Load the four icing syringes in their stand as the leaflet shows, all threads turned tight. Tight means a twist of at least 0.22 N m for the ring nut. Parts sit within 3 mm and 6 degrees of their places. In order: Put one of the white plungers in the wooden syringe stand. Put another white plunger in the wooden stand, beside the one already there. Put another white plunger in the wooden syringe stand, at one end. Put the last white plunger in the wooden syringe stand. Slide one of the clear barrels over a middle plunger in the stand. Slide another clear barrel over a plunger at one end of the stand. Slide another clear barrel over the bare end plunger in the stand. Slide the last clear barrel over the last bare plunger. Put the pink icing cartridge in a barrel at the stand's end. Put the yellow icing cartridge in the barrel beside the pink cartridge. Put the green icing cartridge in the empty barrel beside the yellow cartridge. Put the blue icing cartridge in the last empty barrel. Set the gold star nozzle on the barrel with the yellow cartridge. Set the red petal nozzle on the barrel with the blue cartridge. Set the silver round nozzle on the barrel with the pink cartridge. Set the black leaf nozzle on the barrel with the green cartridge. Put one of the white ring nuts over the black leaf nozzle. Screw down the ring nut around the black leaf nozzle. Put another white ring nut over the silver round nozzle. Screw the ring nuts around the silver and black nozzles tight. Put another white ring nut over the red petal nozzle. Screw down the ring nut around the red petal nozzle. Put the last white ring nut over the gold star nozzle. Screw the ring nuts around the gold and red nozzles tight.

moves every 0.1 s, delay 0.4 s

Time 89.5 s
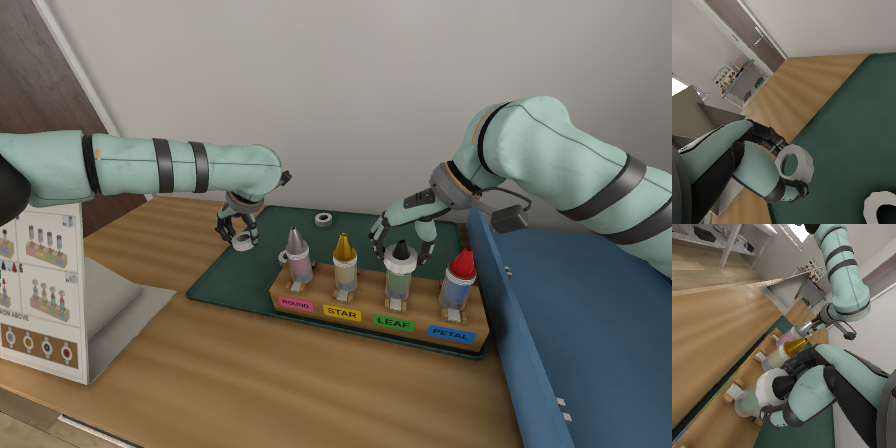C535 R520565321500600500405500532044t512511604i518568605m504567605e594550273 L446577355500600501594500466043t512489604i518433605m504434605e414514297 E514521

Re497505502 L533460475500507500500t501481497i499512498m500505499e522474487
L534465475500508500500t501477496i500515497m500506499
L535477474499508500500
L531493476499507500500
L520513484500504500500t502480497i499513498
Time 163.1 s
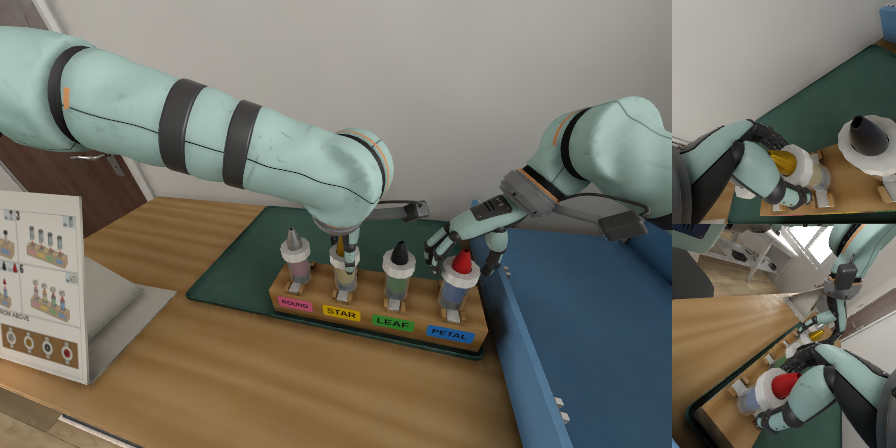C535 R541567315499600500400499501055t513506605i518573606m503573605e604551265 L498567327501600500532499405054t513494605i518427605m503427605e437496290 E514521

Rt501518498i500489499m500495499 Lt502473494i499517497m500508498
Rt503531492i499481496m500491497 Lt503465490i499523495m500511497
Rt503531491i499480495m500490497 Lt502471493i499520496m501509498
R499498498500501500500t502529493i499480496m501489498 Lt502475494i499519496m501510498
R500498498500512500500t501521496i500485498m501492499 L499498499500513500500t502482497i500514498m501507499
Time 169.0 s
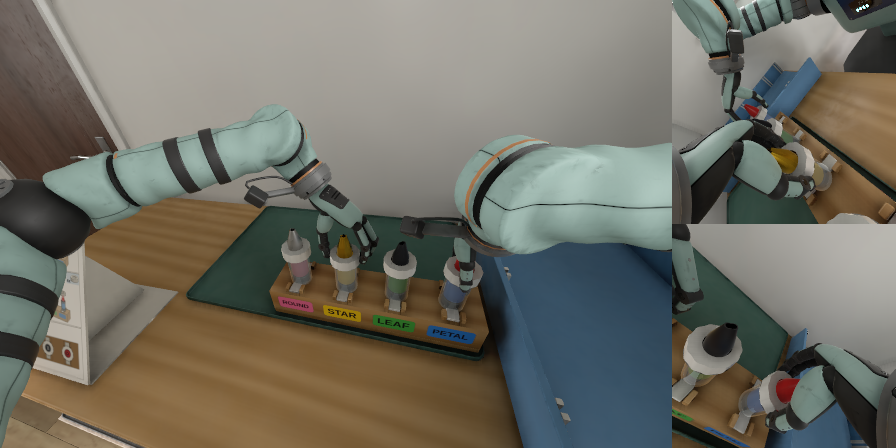C535 R541568316500600500544500590047t504510604i519568605m504570605e598520262 L499568328500600500408500539046t521490605i516429606m503433605e415531304 E514521

Rm500497500 Lt496499500i501503500
R500498499500499500500 L500498498500499500500m500501500
R500498499500498500500 L500498498500498500500
Rt501501500
hold
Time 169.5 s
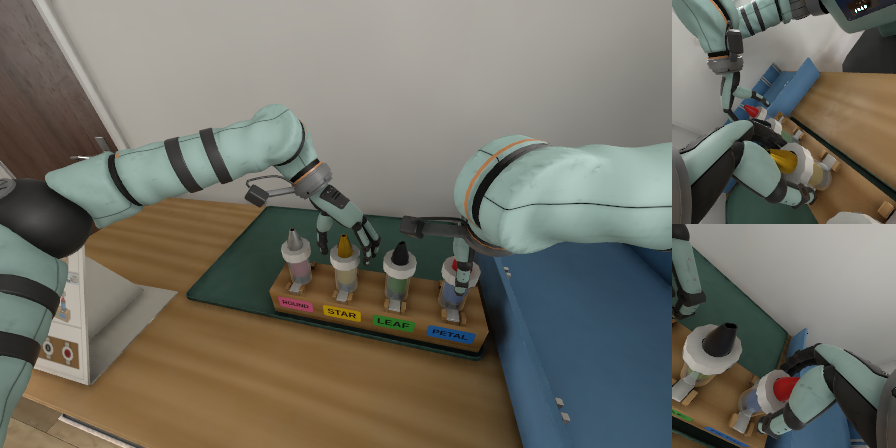C535 R541568316500600500544500590061t511502604i518575605m504576605e598520262 L499568328500600500408500540060t515497605i517424606m504425605e415531304 E514521

hold
R501494498500501500500t500499500i500502500m500501500 L500494498500494500500t500501500i500499500m500499500
R502488497500503500500 L501489498500488500500
R501481496500504500500e496493499 L501481497501485500500
R501475496501504500500 L498475496501485500500i500499500
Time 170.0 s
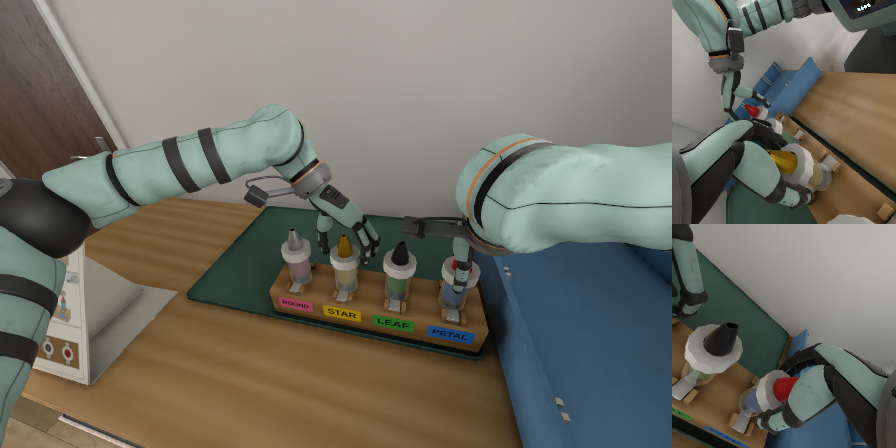C535 R541568316500600500542500591058t512504605i518574605m504574605e598521262 L499568328500600500407500538058t513496605i518426606m503426605e415531304 E514521

R505469488501503500500t501505500i500497500m500498500 L490468491500491499500t500495500i500502500m500502500
R511465478t500501500i500498500m500499500 L482465485t500499500i500501500m500501500
R515465468t501506500i500496500m500498500 L474466477500499500500t500494500i500503500m500502500
R517469462499500500500t500499500i499500500m499500500 L468469473t500501500i500500499m500499500
R517475464i500501500 L469475474m500499500
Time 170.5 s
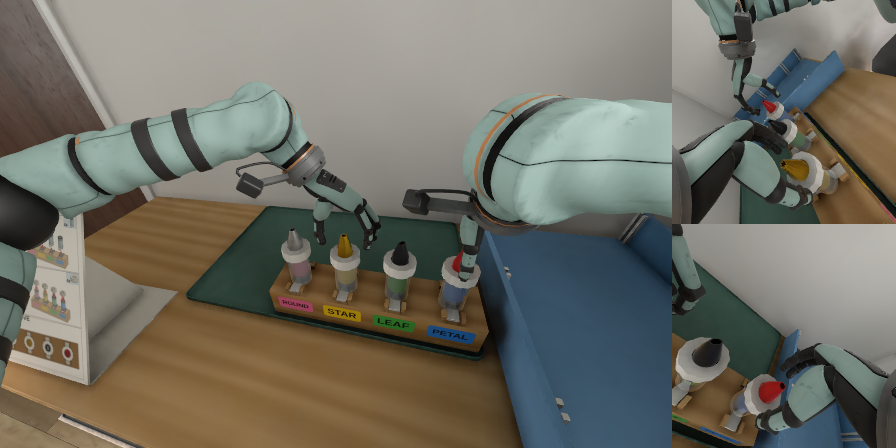C535 R542557313500600501548500588059t512504605i518575605m504575605e598514258 L497557326500600500401500516058t513496605i518425606m503425605e410524300 E514521

R514483470m500501500 L474484479i500499500m500499500
R509494481 L483495487
R505502491 L492502494t500501500
R502503497 L498503498
hold
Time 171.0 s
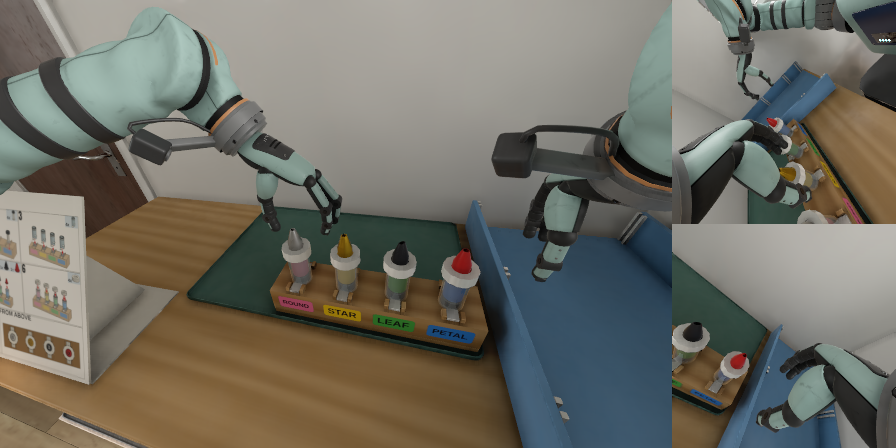C535 R550543297499600501548500588056t513506605i518574605m503574605e606506242 L482543314501600501401500515056t513494605i518426605m503425605e396520289 E514521

R500499498 L500499498
hold
hold
hold
hold
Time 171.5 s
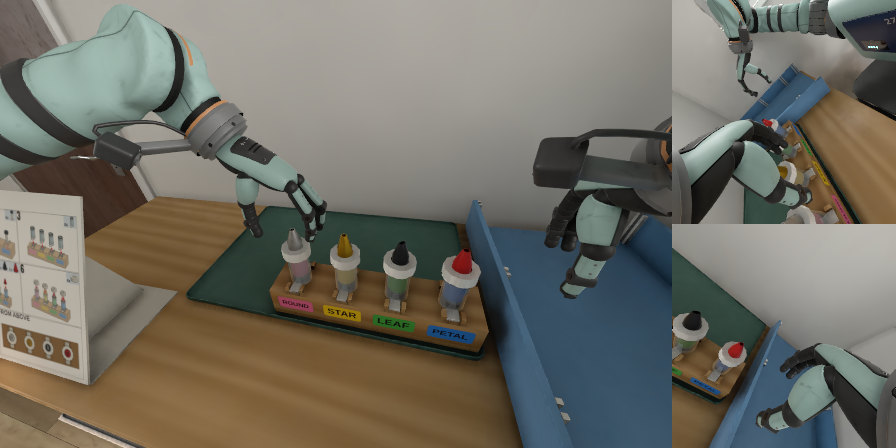C535 R552544294500600500548500588057t513505605i518574605m504574605e607506240 L480544313500600500401500515057t513495605i518426605m503425605e394521287 E514521

hold
hold
hold
hold
hold
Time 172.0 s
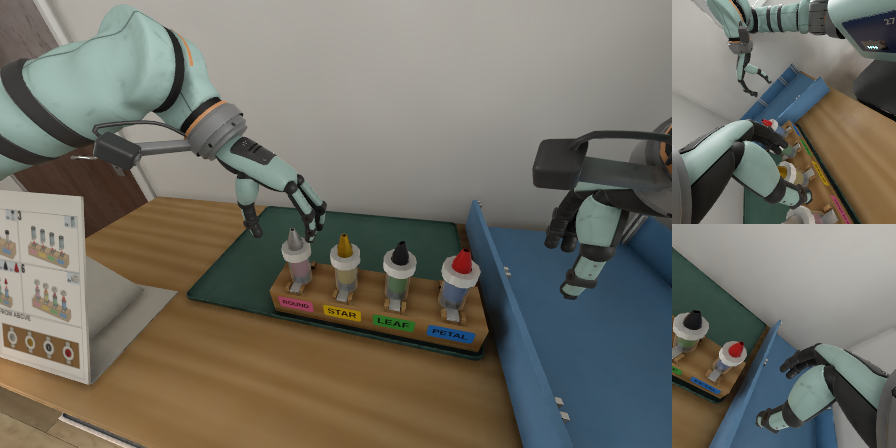C535 R552544294500600500548500588057t513505605i518574605m504574605e607507240 L480544313500600500401500515057t513495605i518426605m503425605e394521288 E514521

hold
hold
hold
hold
hold
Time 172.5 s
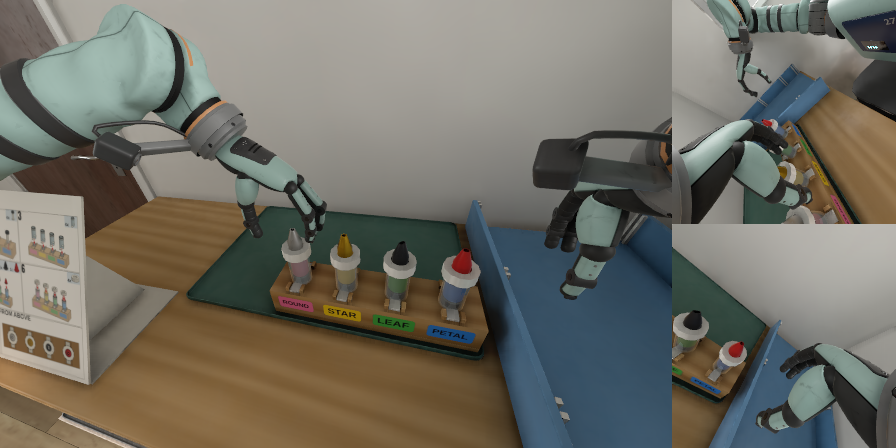C535 R552544294500600500548500588057t513505605i518574605m504574605e607507240 L480544313500600500401500515057t513495605i518426605m503425605e394521288 E514521

hold
hold
hold
hold
hold
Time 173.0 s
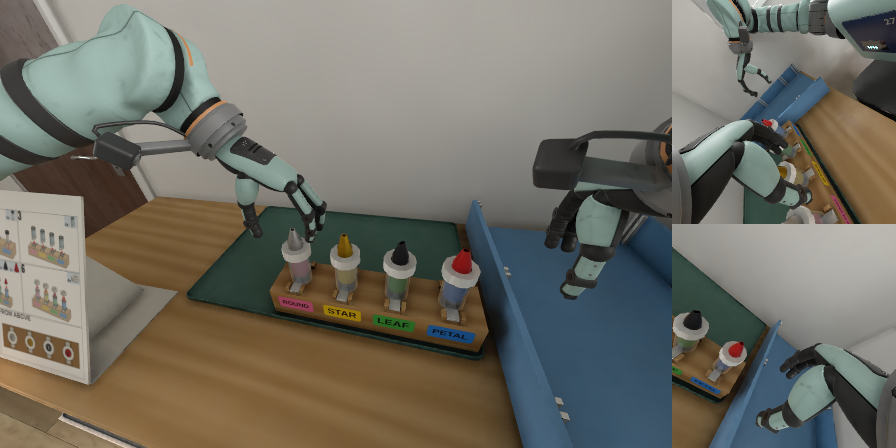C535 R552544294500600500548500588057t513505605i518574605m504574605e607507240 L480544313500600500401500515057t513495605i518426605m503425605e394521288 E514521

done
